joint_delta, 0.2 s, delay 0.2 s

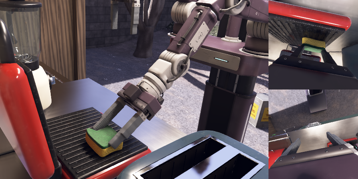R joints -1 19 91 0 70 1, 433 -182 286, 0 0 -100, 0 100 0, 110. L joints -4 67 74 -1 -13 1, 725 144 88, 79 -5 -61, 6 100 -1, 69. Torso joints 785. Camera 1029 579 428, -61 -69 -38, -76 64 7

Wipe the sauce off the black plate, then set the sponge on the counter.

R502501499500500498500 L449512477528514471499
